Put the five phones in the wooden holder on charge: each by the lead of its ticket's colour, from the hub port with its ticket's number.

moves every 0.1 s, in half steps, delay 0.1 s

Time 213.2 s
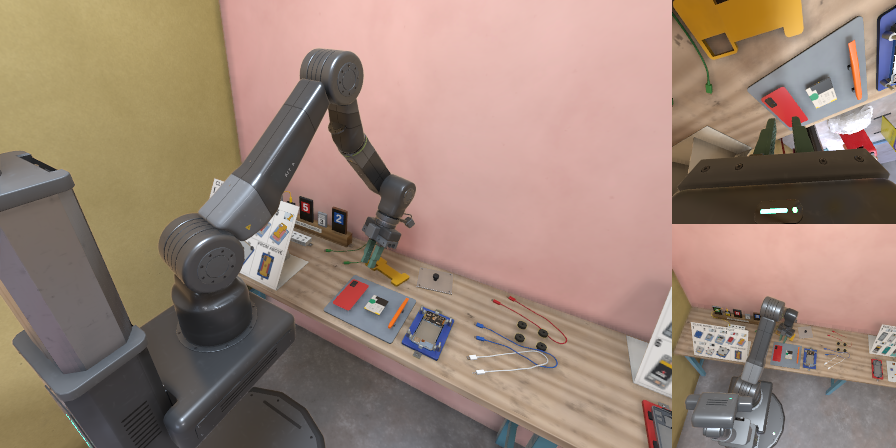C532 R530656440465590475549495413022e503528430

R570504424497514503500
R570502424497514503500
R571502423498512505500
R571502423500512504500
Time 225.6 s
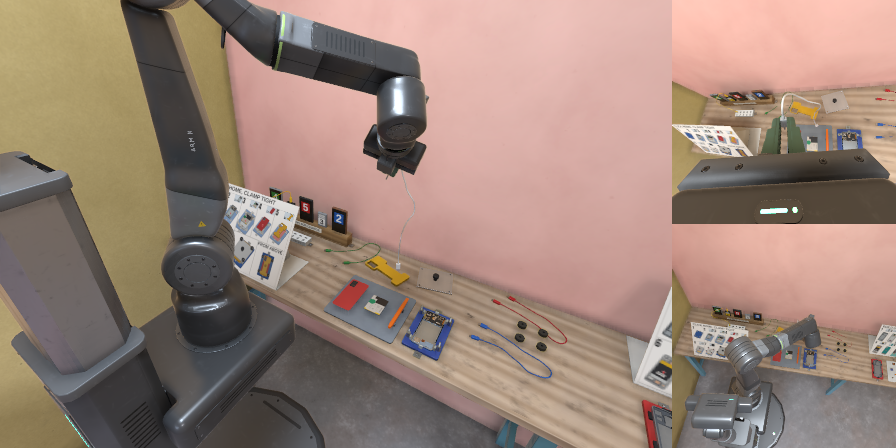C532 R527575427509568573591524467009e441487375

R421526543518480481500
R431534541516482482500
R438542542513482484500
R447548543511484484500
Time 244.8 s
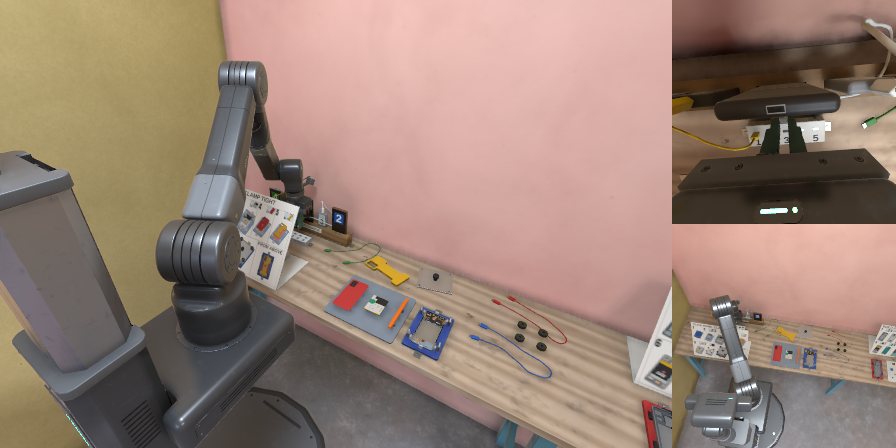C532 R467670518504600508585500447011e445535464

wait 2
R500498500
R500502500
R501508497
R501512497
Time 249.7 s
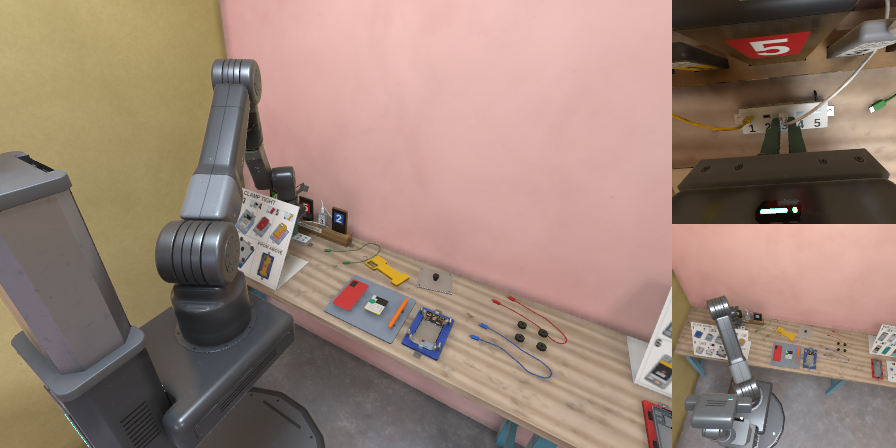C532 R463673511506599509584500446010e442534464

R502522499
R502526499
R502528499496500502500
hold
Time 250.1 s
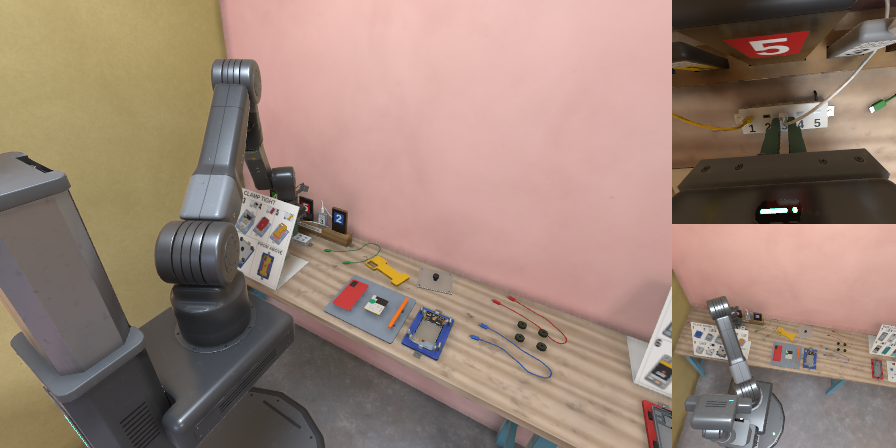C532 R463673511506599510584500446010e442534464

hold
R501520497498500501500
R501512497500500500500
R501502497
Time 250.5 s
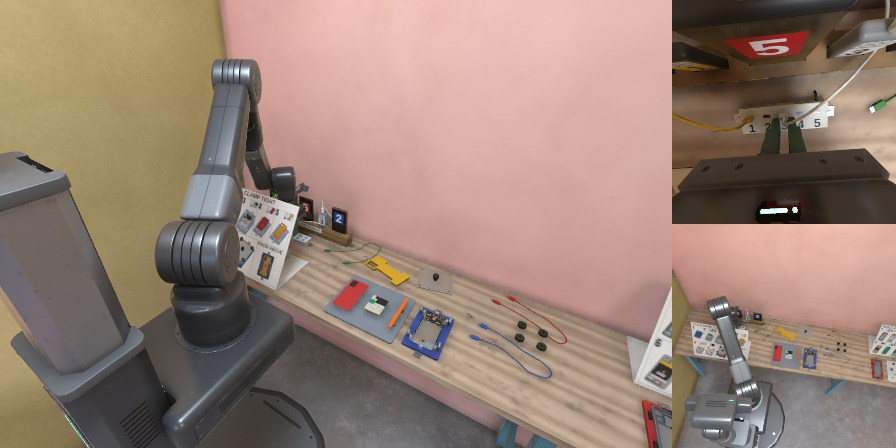C532 R463673511506599510584500446010e442534464

R501496497500500500500
R501494497
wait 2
R501500497
R501504497
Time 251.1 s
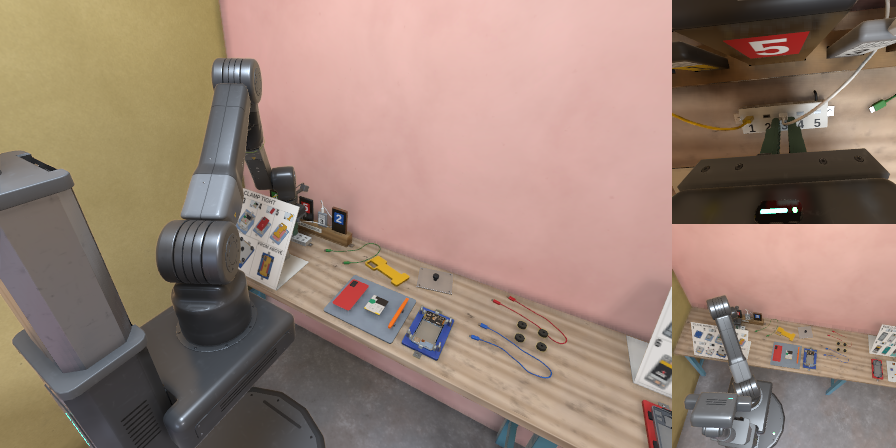C532 R463673511506599510584500446010e442534464

R501506497
R501506497499500498510
R501502497500500500506
R501500497
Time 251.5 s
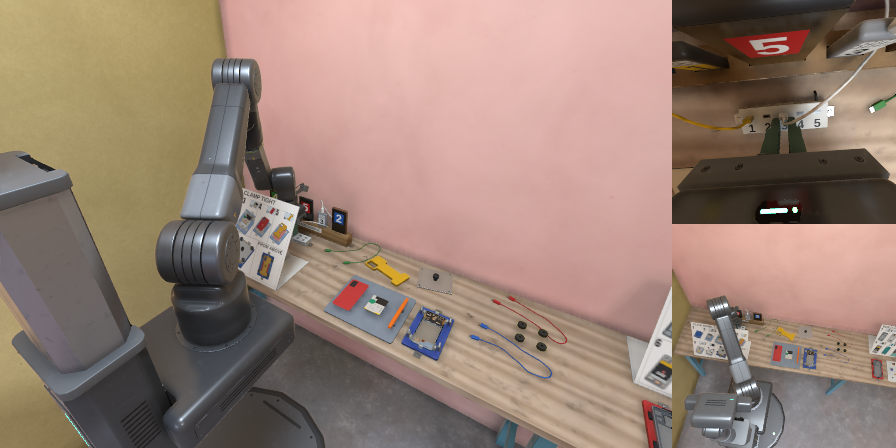C532 R463673511507599510584500446010e441534464

hold
R501496497
R501488497498500501500
R499476498494500502500
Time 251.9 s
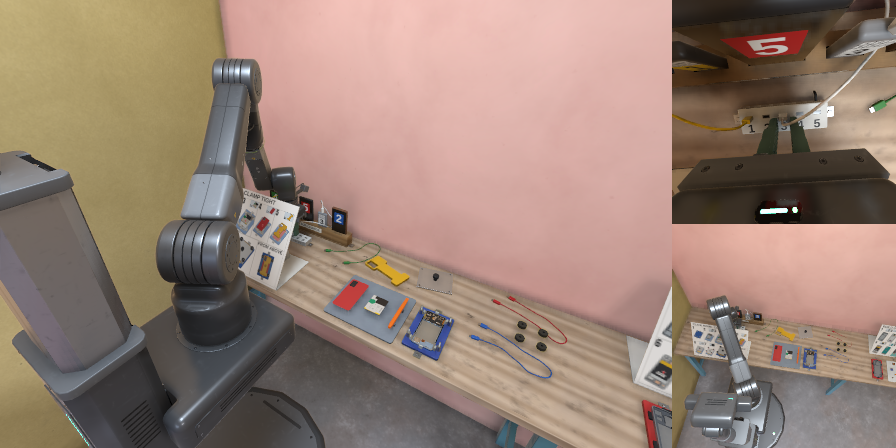C532 R463673511506599510584500446016e442534464

R499458498492500506500
R499440498490500507500
R501426497492500506500
R501422497493500503500
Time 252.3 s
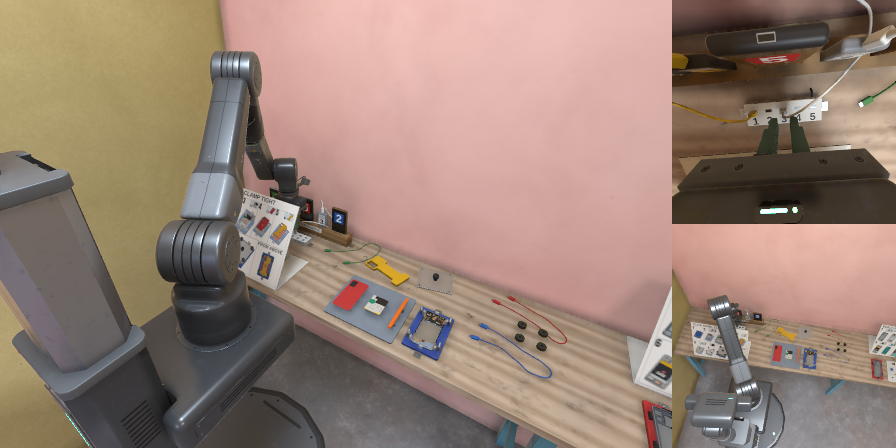C532 R463665511503600505584500446016e443529460

R501436497
R499458498
R499480498
hold
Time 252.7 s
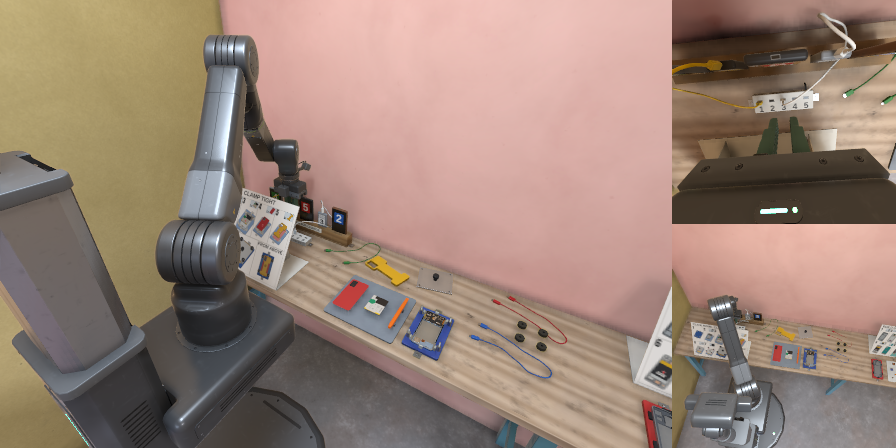C532 R463651511502600501584499446016e443521454

R501498497
R501498497
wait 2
R505492496500506504510
R510484493499512507500
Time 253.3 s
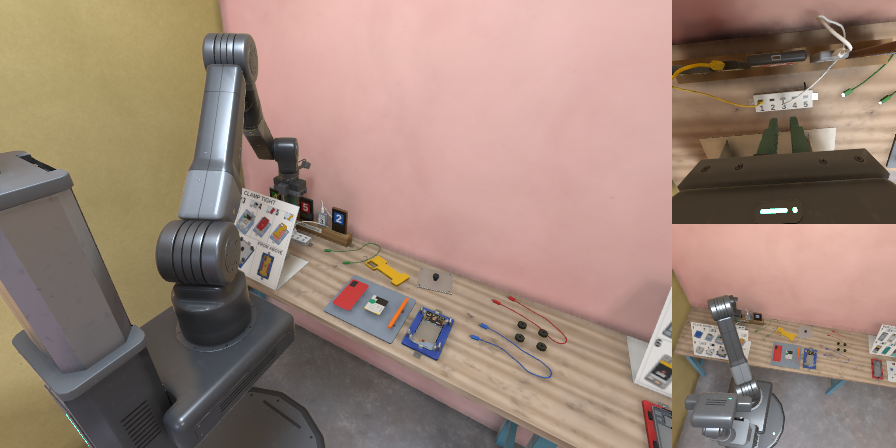C532 R463650511501600501584500446016e443521453

R523476488500518511500
R533474481500526515500
R546476476499530518500
R556482474498532520500
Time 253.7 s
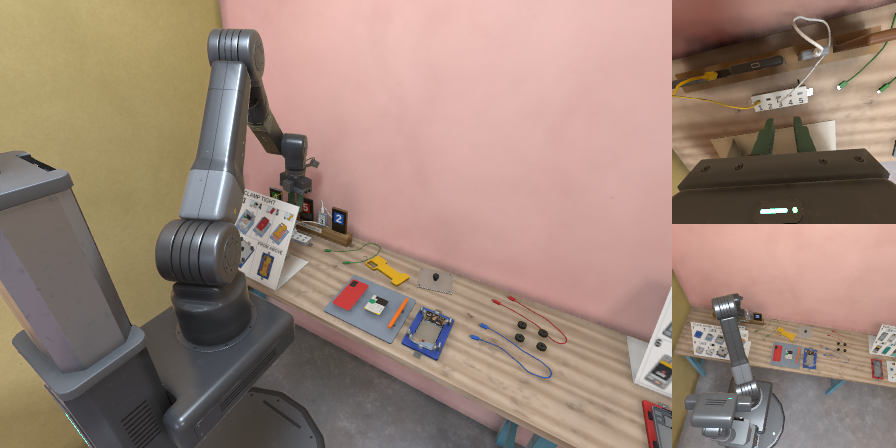C532 R467646509493600501576506435026e448518450

R563492469498534520500
R568500466497534519500
R572504465499534518500
R575508463500534520500
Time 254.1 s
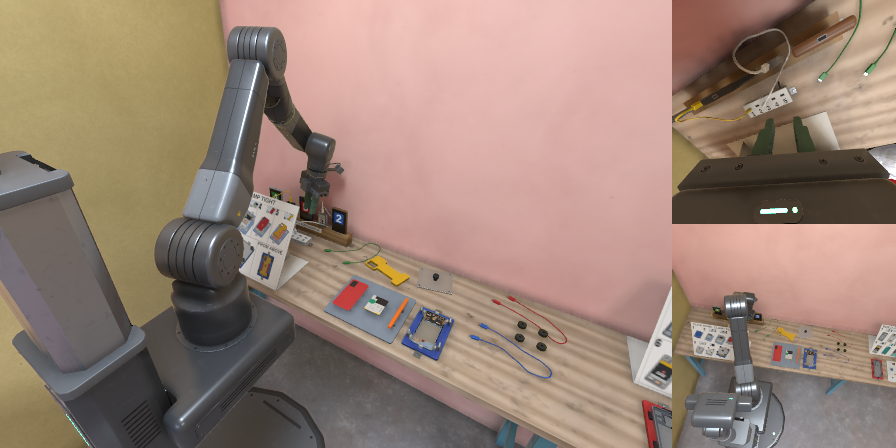C532 R483644502478597504552515416026e464518446

R577510460500532520500
R577510462499532518500
R577510462499534518500
R577510462500534520500
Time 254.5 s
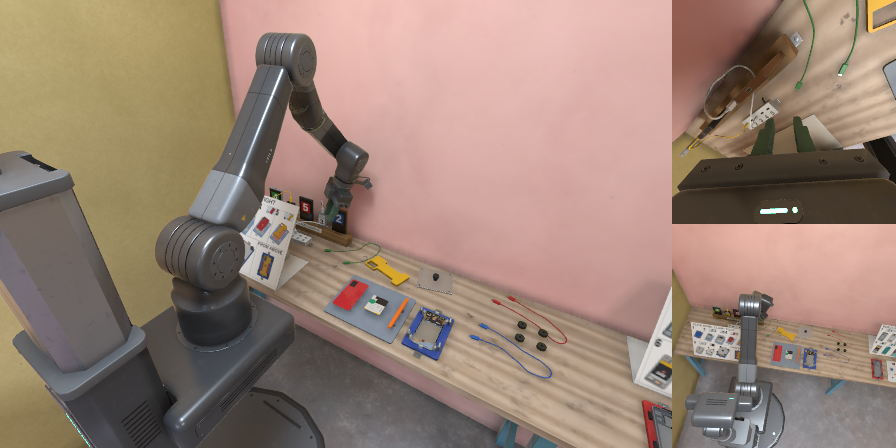C532 R498646495467594510530520407026e476520443

R577510460500534520500
R577510460499534518500
R575510463502532519500
R575510463502532519500
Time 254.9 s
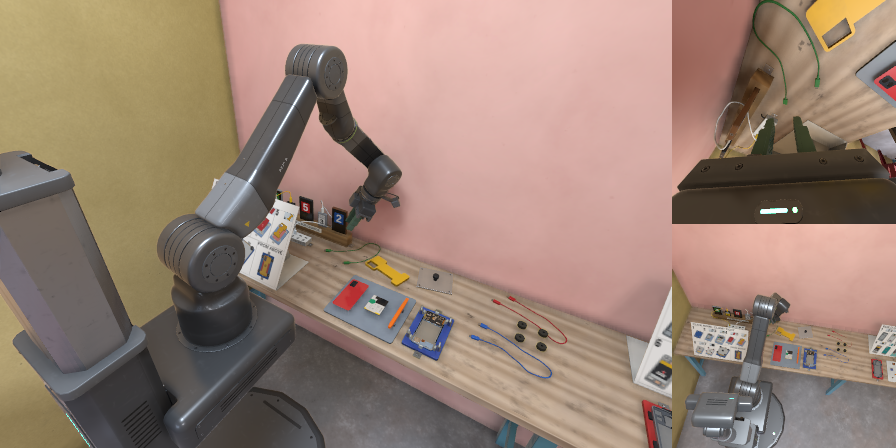C532 R515649486457588519502522403026e492525438

R575510463500534520500
R575508463502534519500
R575508463502532519500
R575508463502532519500
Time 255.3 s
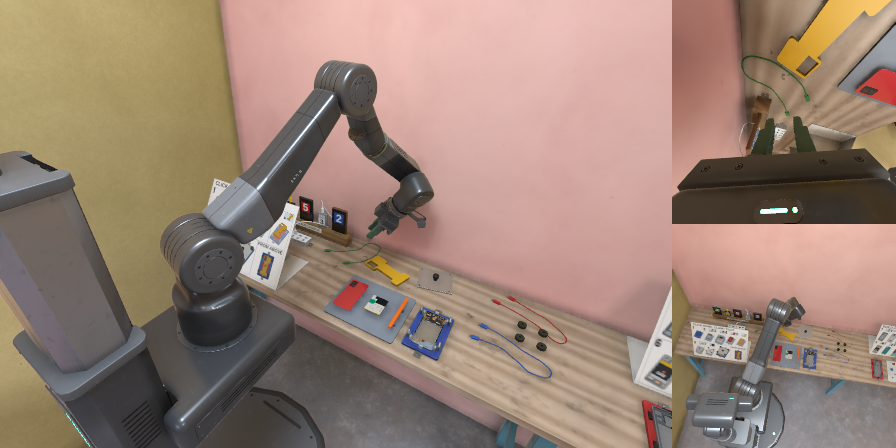C532 R534651477450580534470521407026e510534429

R576508465502532521500
R576508465502532521500
R576508465502532519500
R576508465502532519500
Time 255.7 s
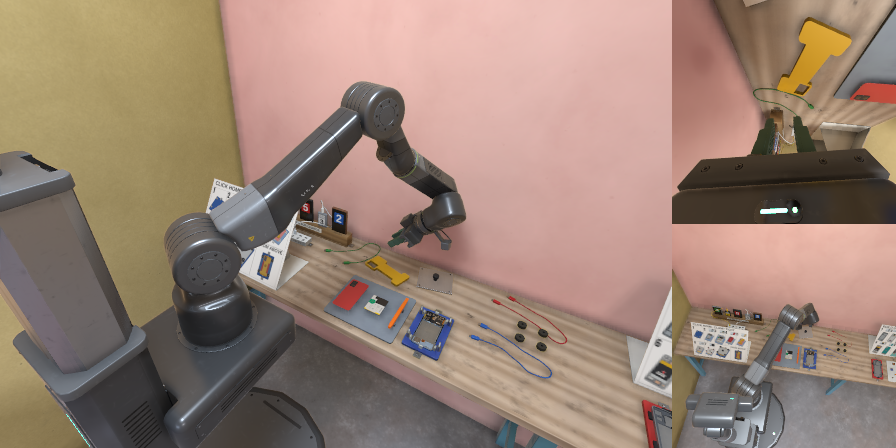C532 R552654469448571548446516417026e523544420

R576508465502534521500
R574508464502534521500
R572506465502530521500
R565506470503528518500
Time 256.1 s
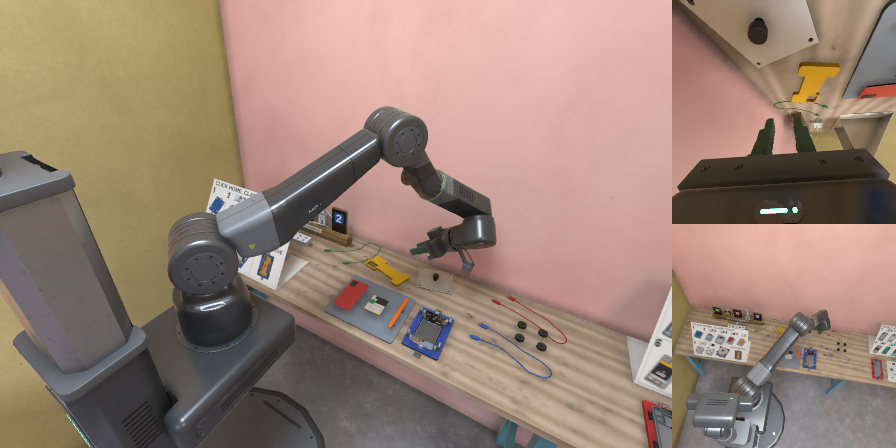C532 R567655463451563560427507432026e531552412

R549504477501522513500
R530502485501514508500
R512500493
hold
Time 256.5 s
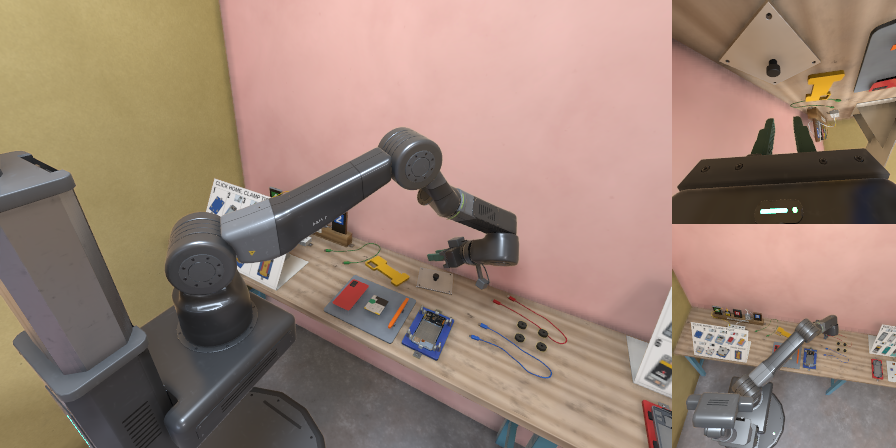C532 R579657457454557568417500445026e536559406

hold
R498498501
hold
B498494500
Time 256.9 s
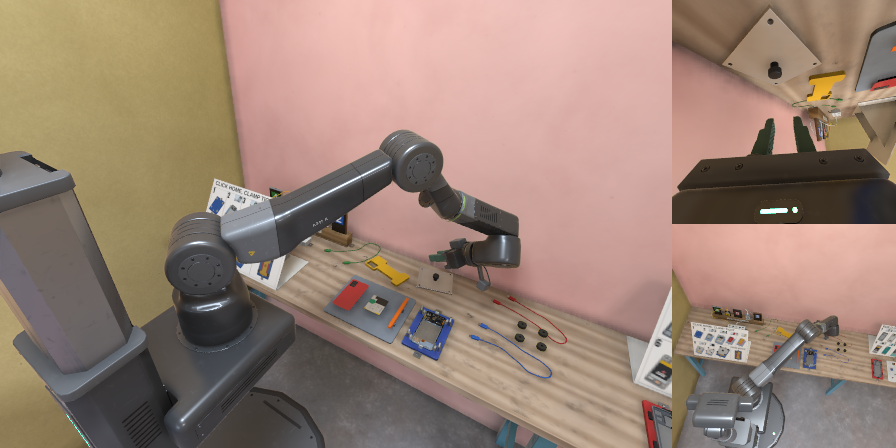C532 R579657457455557569416499445026e536560405

B495482500
B491469500
B488459501
B485451501
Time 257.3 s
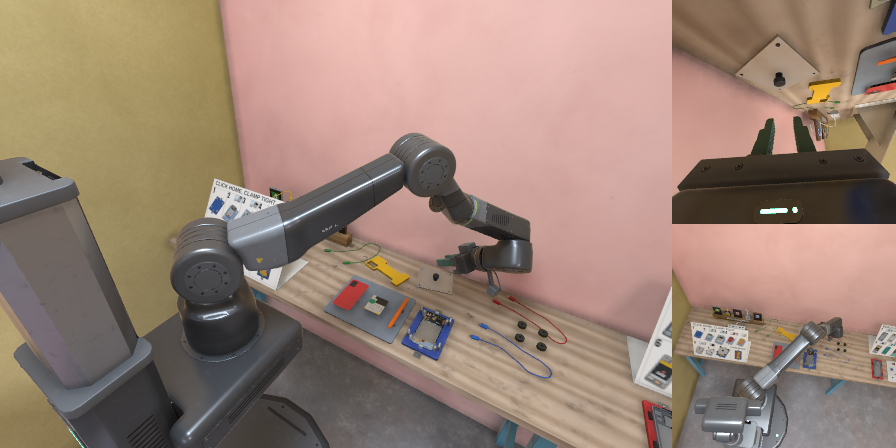C532 R587657448455557569416500445026e545560396

B484444501
B483441501
B483441501
B484443500
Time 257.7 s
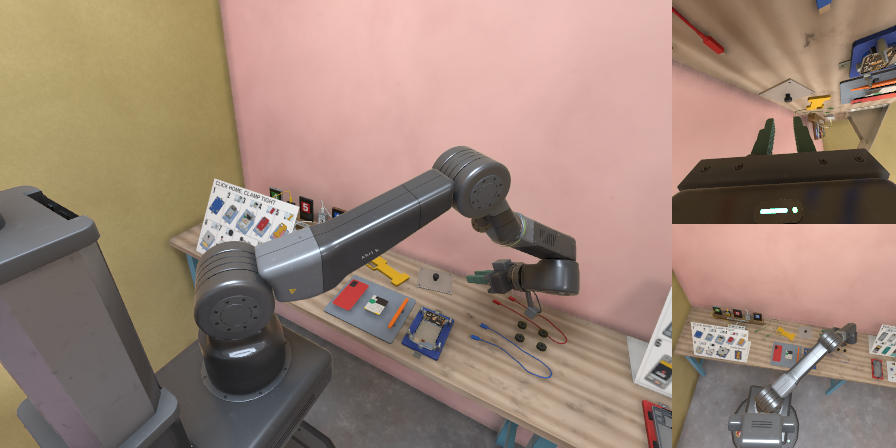C532 R602657431454557568417499445026e558560381

B485448500
B487456501
B490465501
B493476500
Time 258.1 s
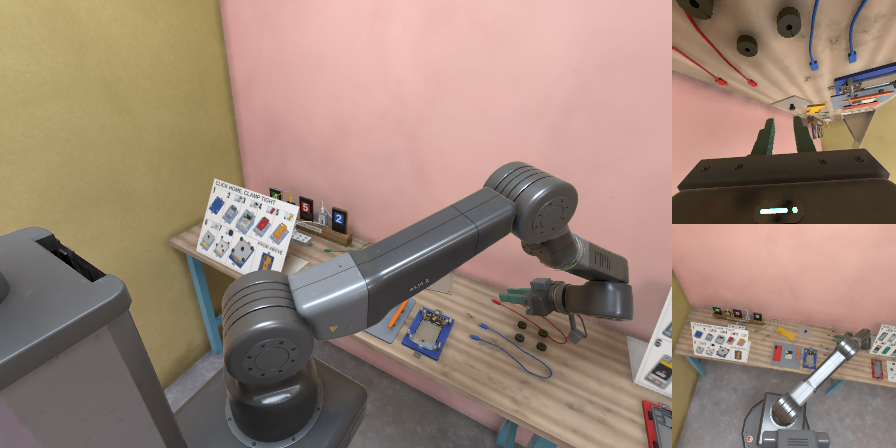C532 R617657414454557568417500445026e573560364

B497489500
hold
hold
hold
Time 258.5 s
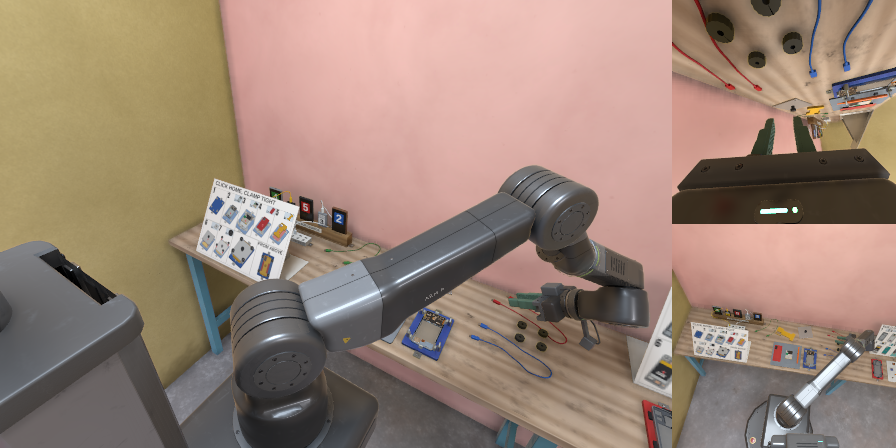C532 R620657411454557568417500445026e578560359

hold
hold
hold
R506506515
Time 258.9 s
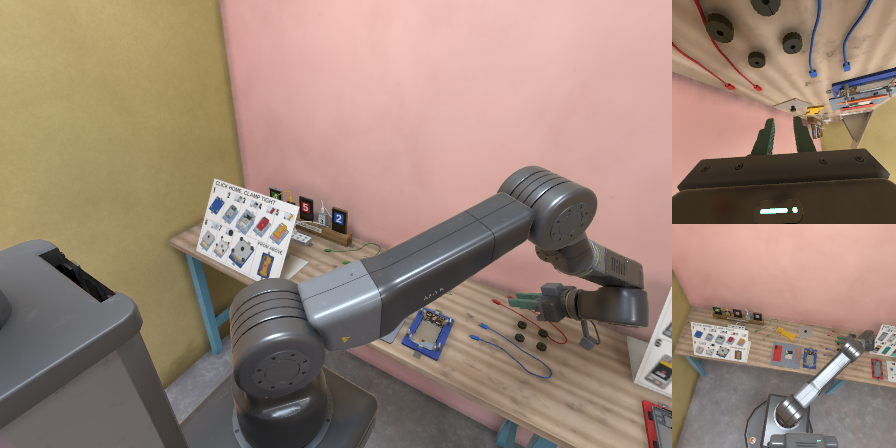C532 R620657411454557568417500445026e578560359

R516516532
R524532551
R530544559499500498500
R524544546
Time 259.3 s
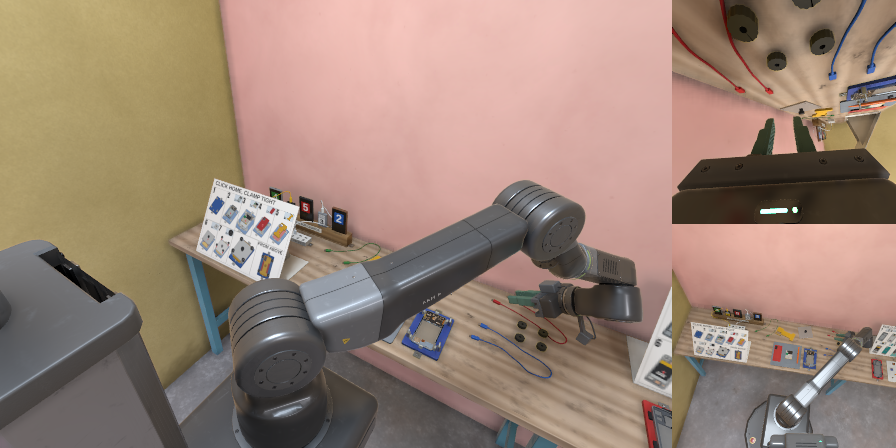C532 R625662419454557568417499444026e579567362

R513534525
R504516509
hold
hold
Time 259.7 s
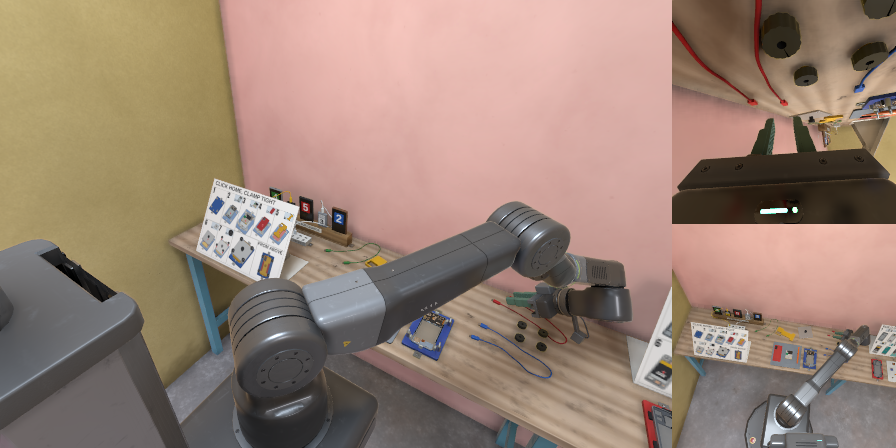C532 R628668424454557568417500444026e580579366

R497498499
hold
hold
hold
R496496502
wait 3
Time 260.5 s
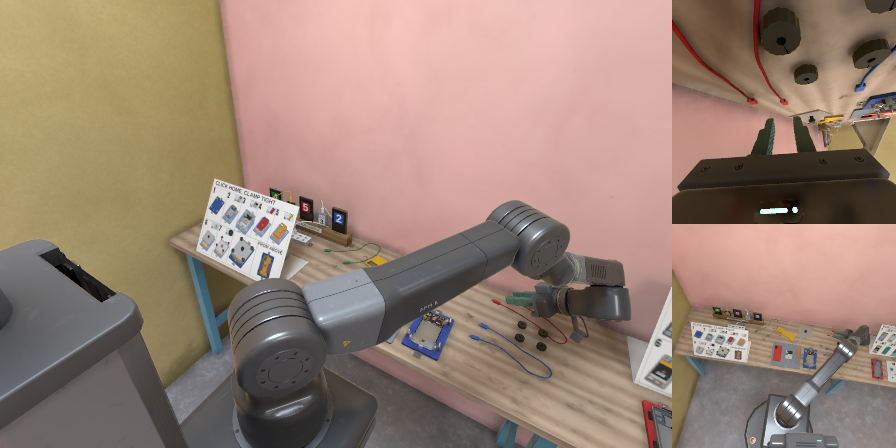C532 R627668425454557568417500444026e580578366

R494506502
R491514508
R486524517
R484530522
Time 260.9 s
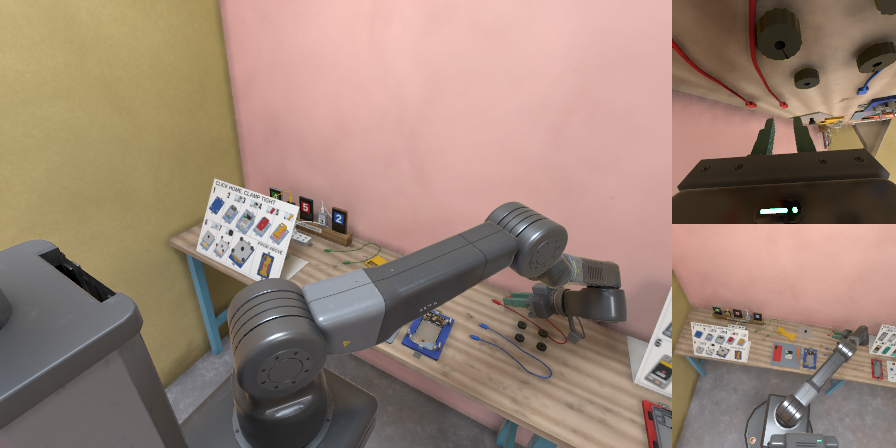C532 R626671426454557568417500444026e580579367

R484530522
R486526517
R490516511502500499500
R492510508
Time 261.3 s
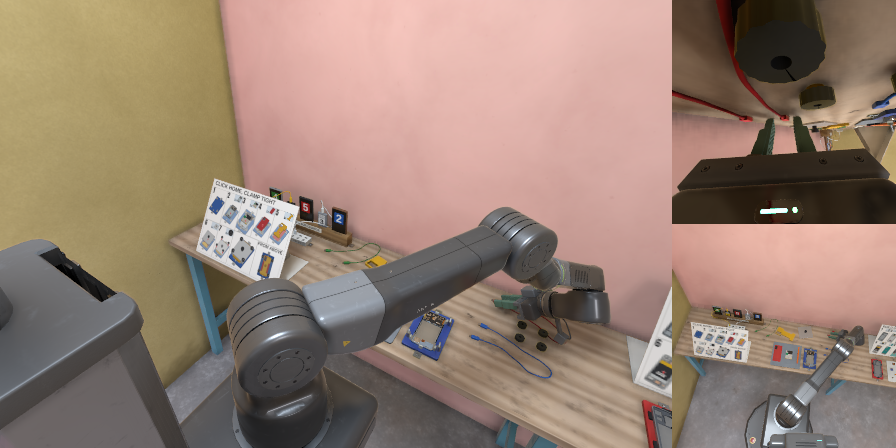C532 R623677430454557568417500444026e579584370

hold
hold
R497504503500500500474
hold
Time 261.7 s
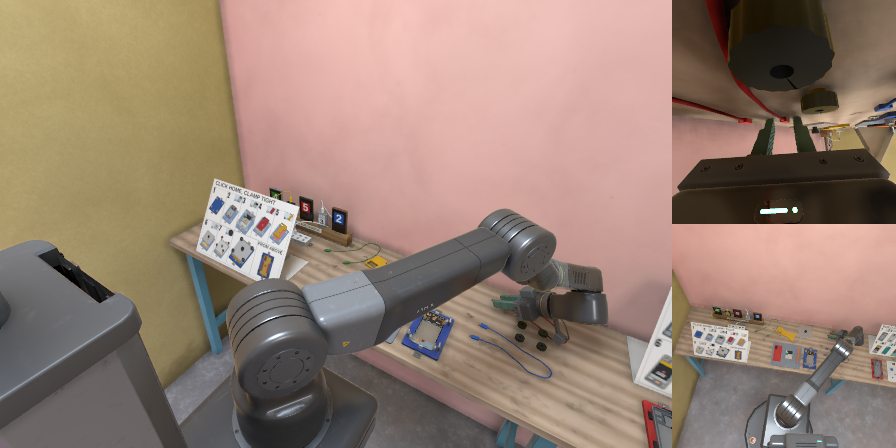C532 R623677431454557568417500444026e579585370

hold
R494504502
hold
hold
